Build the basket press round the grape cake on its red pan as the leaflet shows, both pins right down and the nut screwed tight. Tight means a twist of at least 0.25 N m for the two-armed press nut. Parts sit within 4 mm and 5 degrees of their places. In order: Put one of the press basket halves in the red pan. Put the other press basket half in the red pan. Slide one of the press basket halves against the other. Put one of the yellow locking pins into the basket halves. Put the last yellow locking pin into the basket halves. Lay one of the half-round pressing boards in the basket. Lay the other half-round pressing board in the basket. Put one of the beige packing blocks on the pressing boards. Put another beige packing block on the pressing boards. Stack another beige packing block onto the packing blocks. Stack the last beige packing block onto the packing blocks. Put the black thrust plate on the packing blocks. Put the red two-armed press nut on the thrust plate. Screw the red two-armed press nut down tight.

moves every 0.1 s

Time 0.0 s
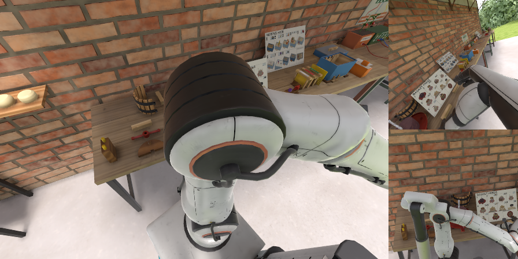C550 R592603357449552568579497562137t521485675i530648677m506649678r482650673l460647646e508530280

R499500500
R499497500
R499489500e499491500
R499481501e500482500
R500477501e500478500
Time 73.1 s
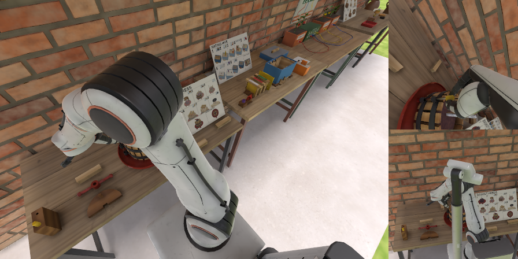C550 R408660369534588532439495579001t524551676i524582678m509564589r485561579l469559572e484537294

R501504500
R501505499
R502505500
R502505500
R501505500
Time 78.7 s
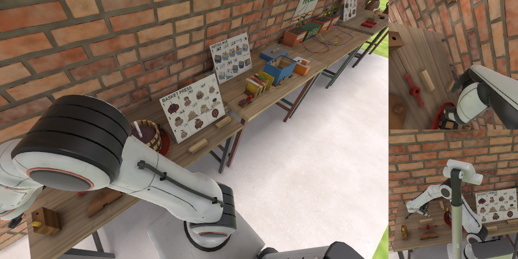C550 R377663327534582545421498562027t521533677i522600678m509562606r486557593l470555585e467544282

R472505456498493500500
R472504456498493501500
R472504456498492501500
R473503457497493501500
R473503457496493501500
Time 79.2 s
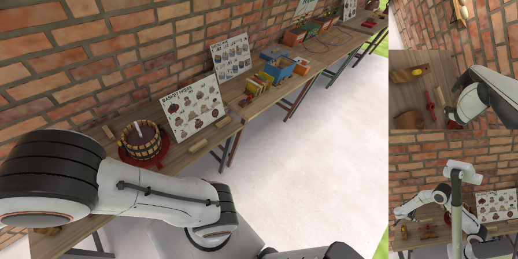C550 R361666303528584547414500551027t521533677i522600678m509562606r486557593l470555585e460550273

R472503457496493502500
R473503457495493503500
R476502462495493503500
R480501467496494502500
R486501476497496502500
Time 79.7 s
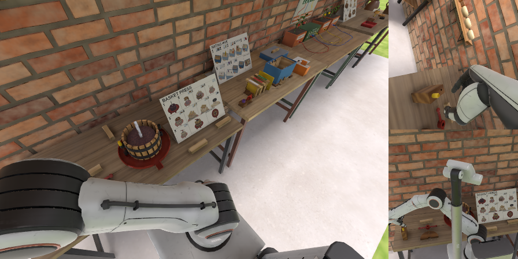C550 R347668282520587544408501540027t521533677i522600678m509562606r486557593l470555585e454556266

R491501484498497502500
R496499494
hold
R501499501
hold
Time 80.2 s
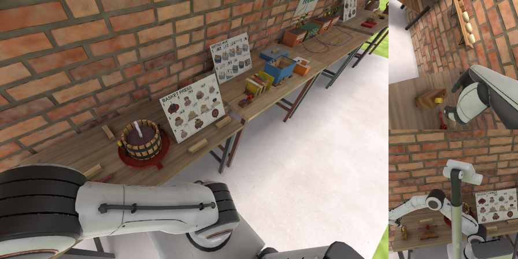C550 R345669279518588544408500538027t521533677i522600678m509562606r486557593l470555585e453557265

hold
hold
R502507501499500500500t500502500i500501500
R503515501t500506500i500497500m500500499r500500499l500500499
R503520502499500501500t500503500i499500500m499500500r500500501l501500500
R503518503t500505500i500497500
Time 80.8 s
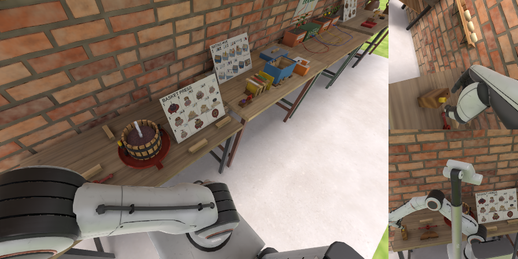C550 R346674279518589543408500539022t522537677i522599678m509562605r486557593l470555584e452559265

R503516503i500497500r500500501l500500501
R503514502t500504500i500497500
R502513502t499504500i499497500
R502510502i499497500
R502505501t500504500i500496500
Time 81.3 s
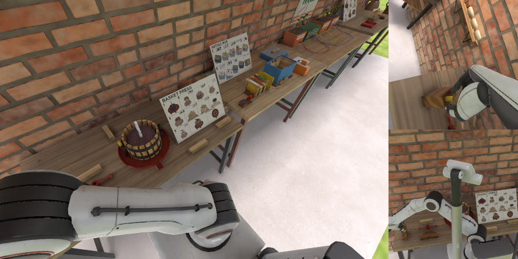C550 R347682281517589543408500539016t521542677i522596678m508562605r486557594l469555585e449562265

R501501501t500503500i500496500
Rt500504500i500496500
Rt500504500i500496500
Ri500496500
Rt500504500i500495500
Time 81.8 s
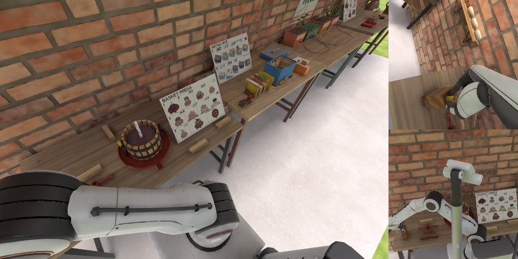C550 R347683281517589543408500539008t521548677i522591678m508562605r486557594l469555585e449562265

Rt500504500i501495500
Ri501495500
Rt500504500i501495500
Rt500499500i500495500
Rt500505498i500495498m500500499r500500499l501500499
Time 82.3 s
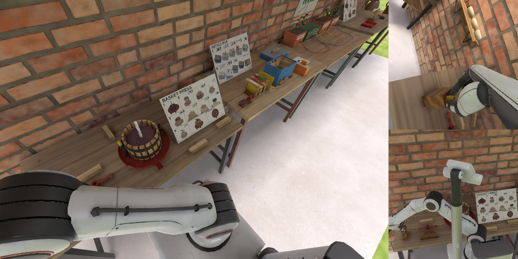C550 R346683281517589543408500538002t521551677i523585679m508562605r486557594l469555585e449562265

R502498500t501511496i501490496m501500495r500500496l501501496
R502492500t502518494i502486495
R501484500t502516495m500500495r500500496l501501496
R501477500m500500496r500500496l501501496
R501473500m500500496r500500496
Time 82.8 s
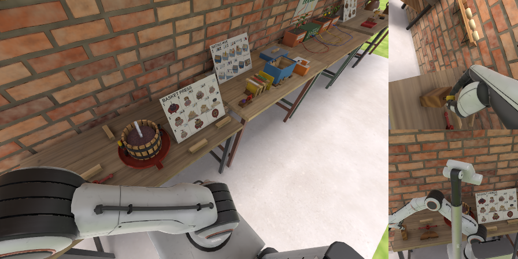C550 R347677281517589543408499539000t522552676i523584678m509562599r486557589l470556580e452559265

R501472501m500500496r500501496l501501497
R501472501m500500496r500501496l500501497
R501472501m500500496r500501496l500501497
R501472500m500500496r500501496l500501497
R501472500m500500496r499501497l500501497
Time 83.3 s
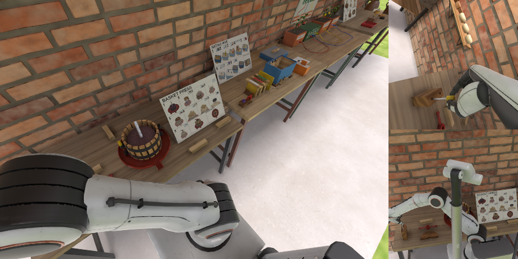C550 R347664281517589542408499538000t522552676i523584678m509563594r486558583l470558575e457553267

R501474500
R501477500m500501497r499502498l500501498
R501484500
R501491501
hold
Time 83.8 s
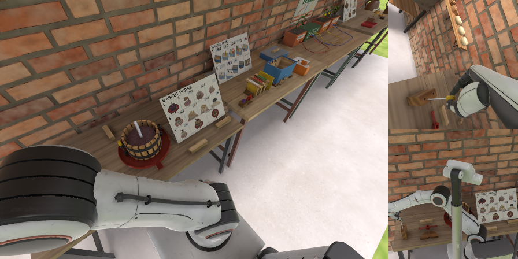C550 R347652281517589542408499538000t522552676i523584678m509564589r485560580l469560572e460550267

hold
hold
R506497507500501500500
R512494515500502500500
R520492524499503500500
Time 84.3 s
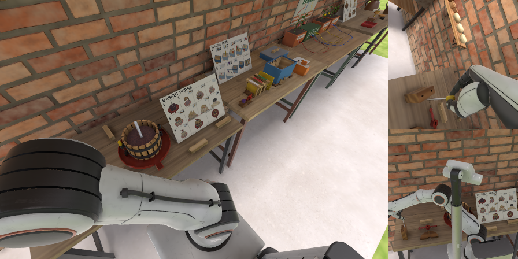C550 R350651285518589542408500540000t522552676i523584678m509564589r485560580l469560572e462549269

R526490531499504500500
R530489537500504500500
R532488539501504499500
R534489539500505499500
R534490539500505500500
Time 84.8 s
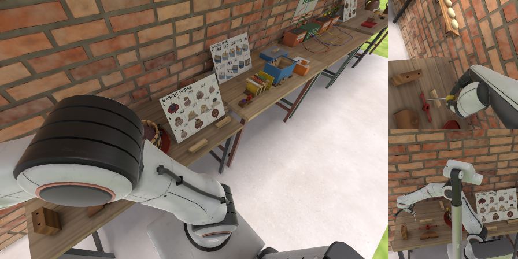C550 R367646306521589540412500547000t522552676i523584678m509564589r485560580l469560572e475540276

R535490540501505500500
R535489539501504499500
R535490538501504499500
R536490539501505500500
R537490539501505500500
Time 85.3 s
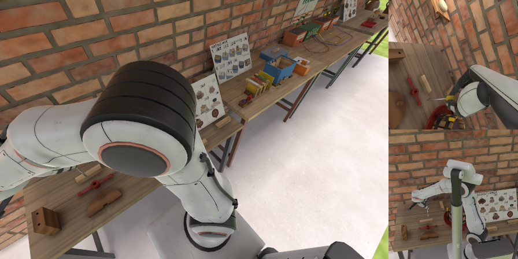C550 R386641327524589538416499554000t522552676i523584678m509564589r485560580l469560572e491533282

R537490538501504500500
R537491538501505500500
R537491537501505500500
R537491536501505500500
R538491537502505500500
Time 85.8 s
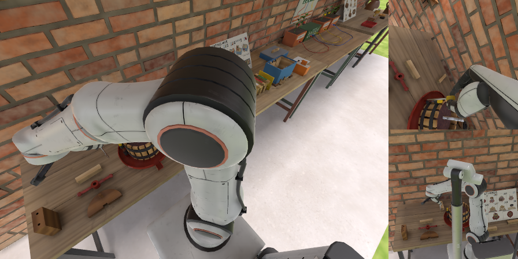C550 R405636347526589537421498561000t522552676i523584678m509564589r485560580l469560572e506531283

R538492536502505500500
R539492536502505499500
R539493536502506499500
R538494536502506500500
R538495536502506500500
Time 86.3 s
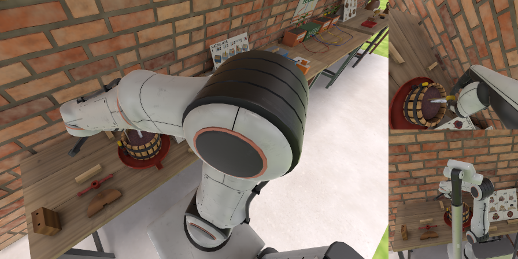C550 R424633365529589536427496568000t522552676i523584678m509564589r485560580l469560572e516530280

R538497537502506499500
R536498539502506499500
R534498540502506499500
R532500542502505500500
R529502543502505500500
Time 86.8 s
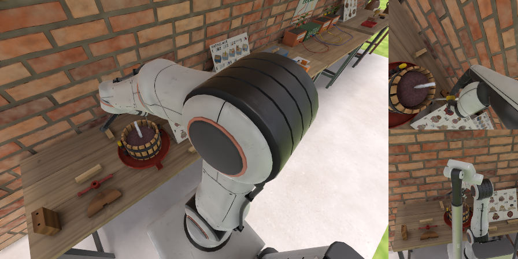C550 R445633389533588534435495576000t522552676i523584678m509564589r485560580l469560572e516530280

R525506539501505500500
R520510534500504500500
R513510525
R508508515501501500500
R504503506
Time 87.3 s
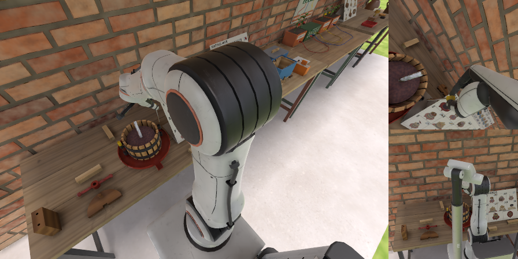C550 R453638403535589531439496579000t522552676i523584678m509564589r485560580l469560572e510530287

hold
R500499500
hold
hold
hold
hold
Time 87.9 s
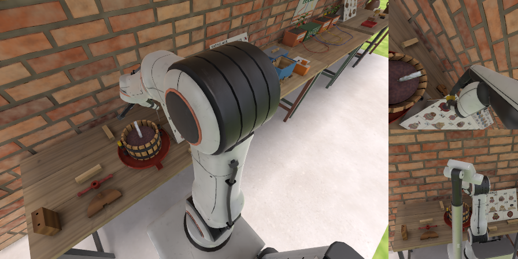C550 R453638403535588532439496579000t522552676i523584678m509564589r485560580l469560572e510530287

R500501499
R500504498
R499505498
R499504498500500501500
R499504498
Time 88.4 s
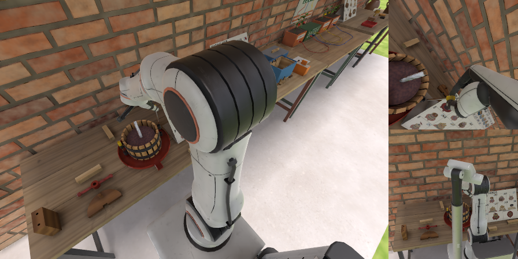C550 R452640403534589531439495579000t522552676i523584678m509564589r485560580l469560572e509531288

R500505498
R500505498501499501500
R500505498
R500504498
R500503499
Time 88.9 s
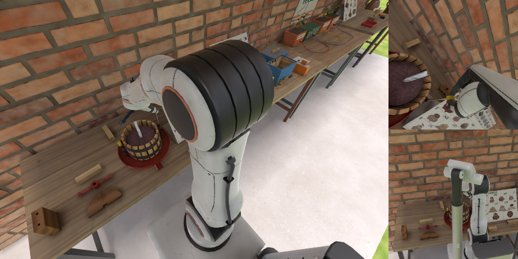C550 R452643402533589532439494579000t522552676i523584678m509564589r485560580l469560572e509531288

R501502500
R501502500
R501502500
R501502499
R501503499
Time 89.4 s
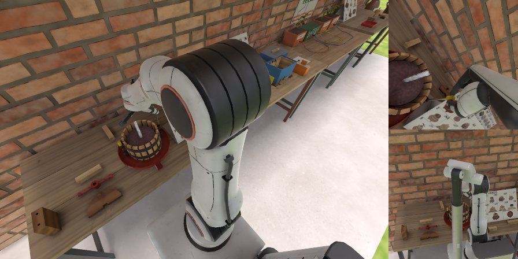C550 R452644402533589532439494579000t522552676i523584678m509564589r485560580l469560572e508531289

R501504499
R500505500
R500505500
R501505500
R501505499
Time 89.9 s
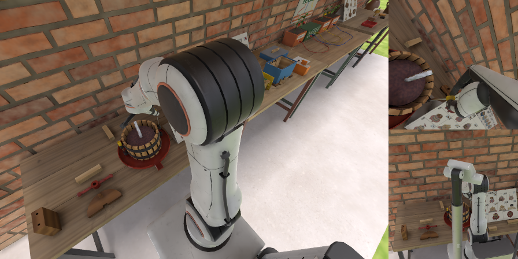C550 R452647402533589532439494579000t522552676i523584678m509564589r485560580l469560572e507531291

R501505499
R501505499
R501505500
R501505500
R501504500
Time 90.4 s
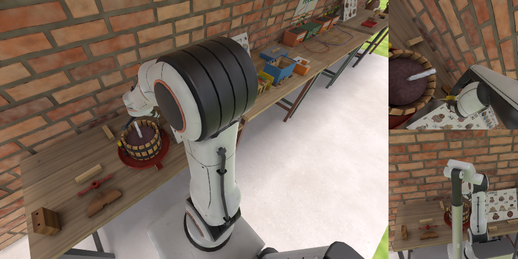C550 R452651402533589532439494579000t521552676i523584678m509564589r485560580l469560572e506531292

R501504499
R500505499
R500505500
R501505500
R501505500
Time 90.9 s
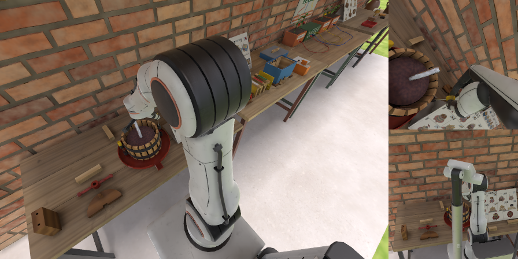C550 R452654402533589532439494579000t521552676i523584678m509564589r485560580l469560572e504532294

R501505499
R501505499t501514496i502485495r500501499
R501505499
R501505500
R501505500
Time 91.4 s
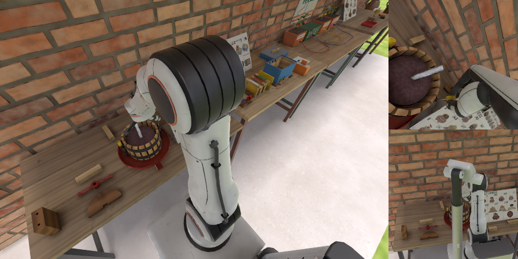C550 R452657402533589532439494579000t521552676i523584678m509564589r486561579l469560572e503532296

R501505500
R500505499
R500504499
R501504499
R501505500
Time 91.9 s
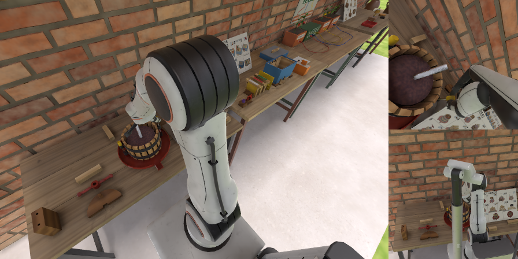C550 R452660402533589533439494579000t521552676i523584678m509564589r486561579l469560572e502533297

R501505500
R501505500
R501505499
R501505499
R500505500
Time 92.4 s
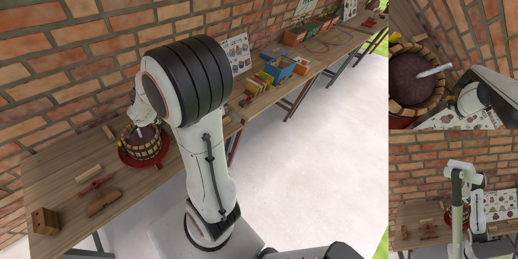C550 R452663402533589533439494579000t521552676i523584678m509564589r486561579l469560572e500533299

R501505500
R501505500
R501504499
hold
hold
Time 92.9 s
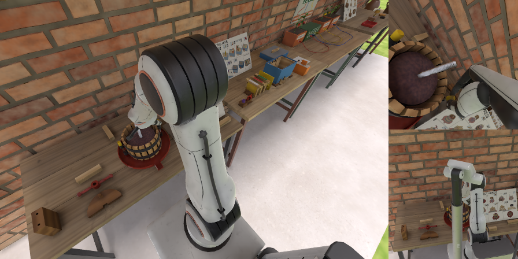C550 R452665402533589533439494579000t521552676i523584678m509564589r486561579l469560572e499534301

R499499501
R498499503t503522492i503478491l501500501
Rt504526490i504473489
Rt505528489i505472488
hold
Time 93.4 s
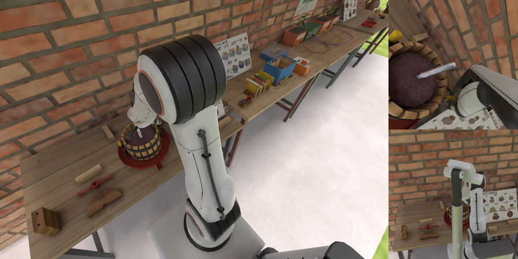C550 R451665403533589532439494579000t520553676i524583678m509564589r486561579l469560572e498534301

hold
R501501500
R501503499
R500505499
R500505499
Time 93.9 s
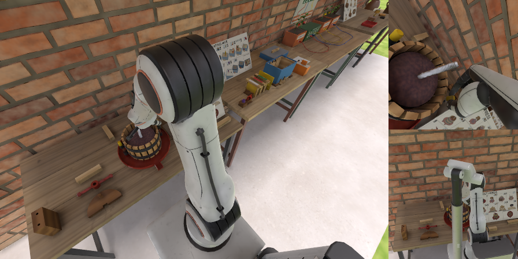C550 R451667403533589533439494579000t520553676i526582677m509564589r486561579l469560572e498535302

R501505500t507529489i501474489
R501505500
R501506500
R501505500
R501505500501500500500
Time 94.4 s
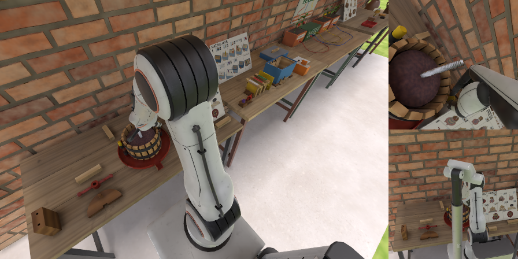C550 R451670403533588533439494579000t519552676i523582677m509564589r486561579l469560572e496535304

R501504499t509529489i504475490
R501499500500500500500
R501499500
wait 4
Rt509527490i504477491
Rt504512497i502490497
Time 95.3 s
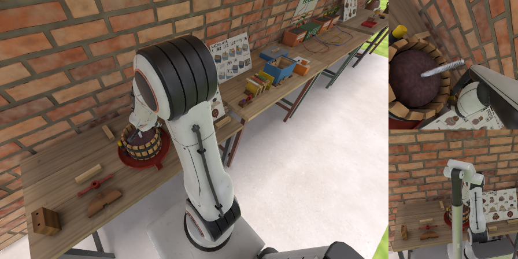C550 R451670403533588533439494579000t520552676i523582677m509564589r486561579l469560572e496536305

Rt500499500i500501500l500500501
Rt500499500l500500501
Rt500499500i499502500l501500500
Rt500498500i499502500l501500500
Rt500497500i499503500
Rt501492500i499506500m500499507r500498506l501498505
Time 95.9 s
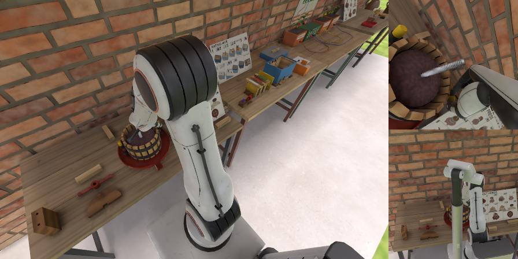C550 R451670403533588533439494579005t519549677i522586677m509564589r486561579l469560573e496536305

Rt502494500i499504501m500499506r500498505l500499505
Rm500499511r500497510l500498505
Rt501498500m499500506r500499506l501496505
R500495499t501498500i500501500m499501506r500500505l501497505
R499488498m499500503r500500503l501498504
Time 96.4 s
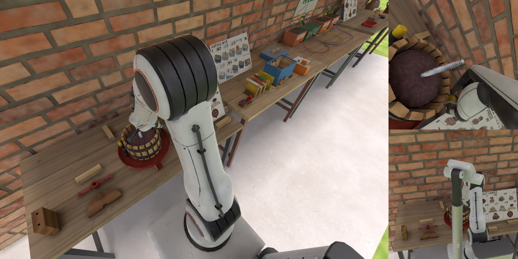C550 R451670403533588533439494579013t521543677i522591678m509562600r486558589l469555580e496535304

R498481497m500500503r500500503
R498477496m500500503l501500502
R498478496m500500503r500499502
R499484497m500500503l500501502
R500491499l500501501
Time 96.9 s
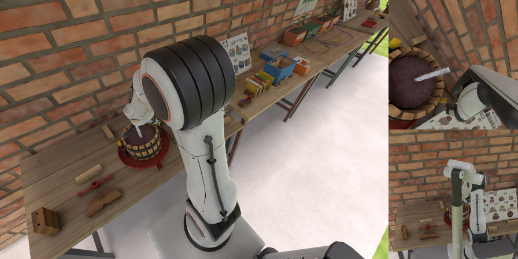C550 R450660401533588533439493579015t521541677i522593678m509562605r486557593l470555584e501533298

hold
hold
R498498507500503500500t500499500
R496496516501506501500t500494500i500506500
R492496527501509502500t500492500i500508500m499500500
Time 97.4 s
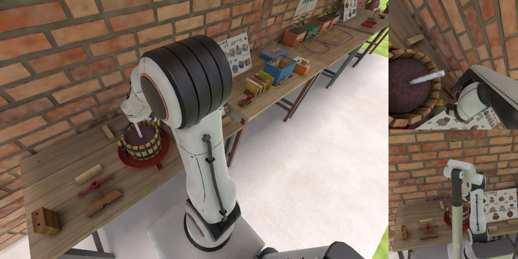C550 R449658405534588532442493581017t521540677i522593678m509562606r486557594l470556585e499534299

R490497535501511502500
R489502542501513502500m500499500
R489507547501515503500m501500500
R491512548500515504500
R493514547500514505500
